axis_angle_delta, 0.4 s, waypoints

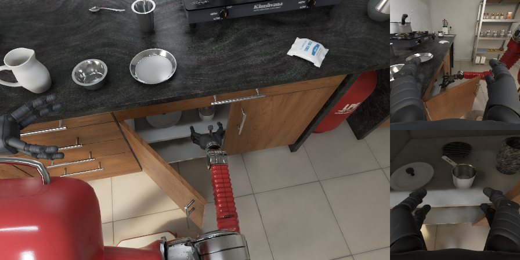R 633 -352 73, 85 -1 -52, -2 -100 0, 109, tips 18 -62 147, 18 62 147, -18 62 147, -18 -62 147. L 460 81 550, 8 -99 -7, -100 -8 -1, 126, tips 18 74 147, 18 -74 147, -18 -74 147, -18 74 147. Camera 88 -201 1094, 47 -9 -88, -19 -98 0

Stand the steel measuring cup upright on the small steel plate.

right position: 9.1 -2.2 -3.0; rotation: -0.08 -0.99 0.11 4.6; gripper: 11.0; thumb: 0.0 0.0 0.0; index: 0.0 0.1 0.0; middle: 0.0 0.1 0.0; ring: 0.0 -0.1 0.0
left position: 0.0 0.0 -0.1
